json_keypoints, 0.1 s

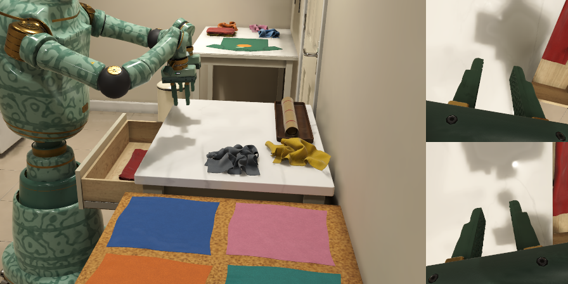R 522 -72 954, 8 4 -100, -100 0 -8, 30. L 517 89 955, 8 -4 -100, -100 0 -8, 33. Base. Camera 764 -1635 1461, -8 92 -38, 100 9 2
{"right": {"points": [512.3, -76.7, 1073.3, 547.3, -71.6, 956.0, 497.5, -71.7, 951.8]}, "left": {"points": [507.4, 93.6, 1074.1, 490.5, 89.2, 952.4, 543.2, 89.0, 956.6]}, "base": [0.0, 0.0, 0.000]}

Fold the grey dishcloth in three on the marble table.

{"right": {"points": [553.3, -78.9, 1075.9, 590.0, -70.2, 959.3, 540.2, -70.7, 954.3]}, "left": {"points": [543.5, 90.5, 1075.8, 530.8, 83.6, 954.1, 580.4, 83.5, 959.2]}}
